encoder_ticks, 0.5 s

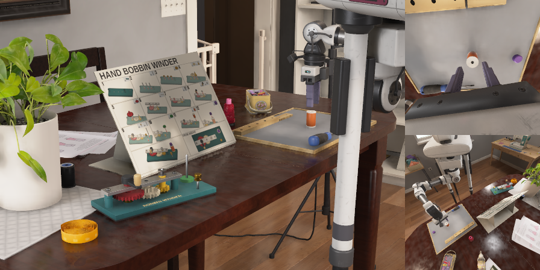R joints 66 96 -82 108 -82 96 3, 703 -98 89, 0 0 -100, 64 -77 0, 44. Torso joints 661. Base. Camera -1139 999 583, 90 -35 -27, -37 -93 -1
2803,3137,1120,3276,1115,3141,2080,44,661,0,0,2048

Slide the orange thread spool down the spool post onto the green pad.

2799,3103,1069,3284,1066,3103,2084,44,661,0,0,2048
